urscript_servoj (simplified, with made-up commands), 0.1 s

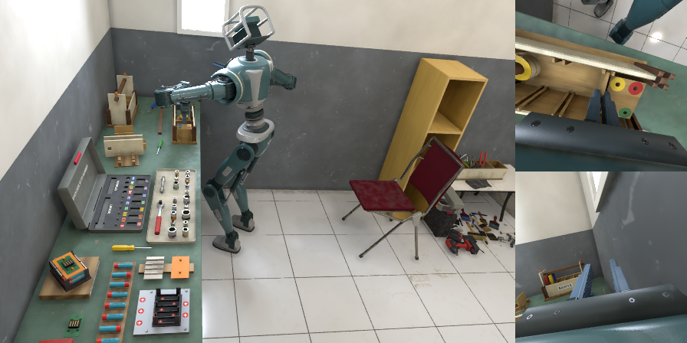R joints -48 48 29 137 -120 -9 -7, 397 -326 287, 94 29 20, 29 -96 0, 31. L joints 84 52 -102 132 76 -80 -65, 318 173 100, 0 0 -100, -55 84 0, 5. Torso joints 416. Base. Camera -745 1898 1143, 26 -79 -56, -92 -39 11
right: servoj([-0.8369, 0.8344, 0.5083, 2.3828, -2.0976, -0.1604, -0.1276])
right: rq_move(183)
left: servoj([1.4672, 0.9064, -1.7835, 2.2994, 1.3216, -1.3973, -1.1420])
left: rq_move(243)
set_torso([0.416])
set_base([0.000, 0.000, 0.0000])

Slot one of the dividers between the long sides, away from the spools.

left: rq_move(208)
set_base([0.000, 0.000, 0.0001])
